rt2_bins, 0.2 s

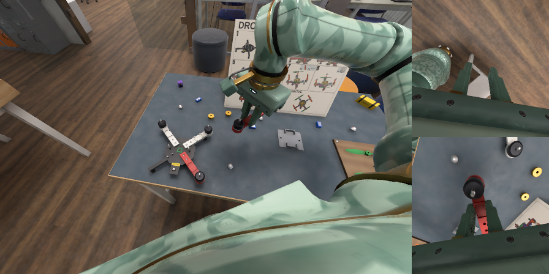R 352 -222 142, 0 -1 -100, 96 29 0, 19. L 437 519 122, 0 0 -100, 100 3 0, 31. Base. Head -20 57. Camera 157 -24 438, 51 -19 -84, -34 -94 0

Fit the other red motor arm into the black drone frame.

0 130 165 129 128 128 127 234 128 128 128 128 128 128 183 128 128 128 128 128
